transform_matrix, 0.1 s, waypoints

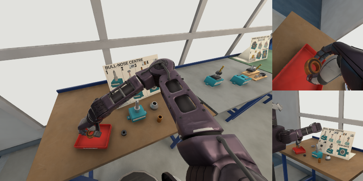R 390 111 71, 0 0 -100, 34 94 0, 40, tips 13 12 104, 20 65 106, 5 64 105, -8 36 47, -18 35 42. Base. Camera 130 -30 527, 69 -26 -67, -36 -93 0
matrix: -0.941 0.340 -0.005 0.390 0.340 0.941 -0.002 0.111 0.004 -0.004 -1.000 0.071; gripper: 0.040; thumb: 0.013 0.012 0.104; index: 0.020 0.065 0.106; middle: 0.005 0.064 0.105; ring: -0.008 0.036 0.047; little: -0.018 0.035 0.042
base: 0.000 0.000 0.000

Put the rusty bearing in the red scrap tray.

matrix: -0.940 0.340 -0.003 0.390 0.340 0.940 0.001 0.111 0.003 0.000 -1.000 0.061; gripper: 0.025; thumb: 0.015 0.031 0.101; index: 0.019 0.055 0.104; middle: 0.005 0.056 0.103; ring: -0.008 0.034 0.049; little: -0.018 0.034 0.043
